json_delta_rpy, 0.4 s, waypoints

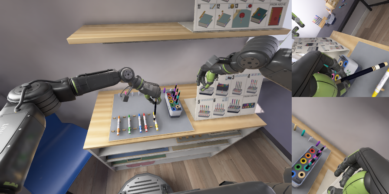R 443 -320 275, 1 0 -100, 100 1 1, 13, tips 20 24 125, 21 61 126, 5 43 114, -9 34 64, -20 35 59. L 478 -112 152, 17 -25 -95, 37 91 -17, 0, tips 23 -42 123, 23 -62 125, 5 -37 69, -9 -34 64, -20 -36 59. Base. Camera 103 -13 586, 69 -9 -72, -13 -99 0

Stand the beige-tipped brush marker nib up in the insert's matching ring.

{"right": {"position": {"x": 0.0, "y": 0.0, "z": -0.1}, "thumb": {"thumb_x": 0.0, "thumb_y": 0.8, "thumb_z": -0.4}, "index": {"index_x": 0.0, "index_y": -0.1, "index_z": 0.0}, "middle": {"middle_x": 0.0, "middle_y": -0.1, "middle_z": 0.0}, "ring": {"ring_x": -0.2, "ring_y": 0.2, "ring_z": -0.5}, "little": {"little_x": 1.2, "little_y": -0.6, "little_z": 0.8}}, "left": {"position": {"x": -0.8, "y": -70.3, "z": 40.6}, "rotation": {"roll": -8.4, "pitch": -21.9, "yaw": -8.0}, "thumb": {"thumb_x": 0.3, "thumb_y": -10.4, "thumb_z": -4.2}, "index": {"index_x": -1.1, "index_y": 8.5, "index_z": -2.1}, "middle": {"middle_x": 0.0, "middle_y": -0.1, "middle_z": 0.0}, "ring": {"ring_x": -0.1, "ring_y": 0.6, "ring_z": 0.3}, "little": {"little_x": 0.7, "little_y": 0.4, "little_z": 0.7}}, "base": {"forward": 0.0, "left": 0.1, "turn_left": 0.0}}
